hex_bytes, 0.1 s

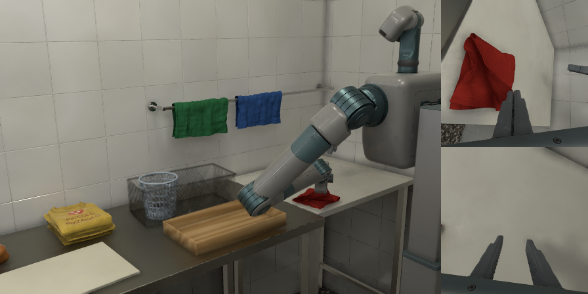R 556 550 2136, -22 96 16, 57 -1 82, 46. L 439 624 1805, 26 53 81, 16 -85 50, 1. Base. Camera 710, -1 24 97, 100 2 0

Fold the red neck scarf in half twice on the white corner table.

800800800800800800A4F80980F8057AC802804FFB800800800
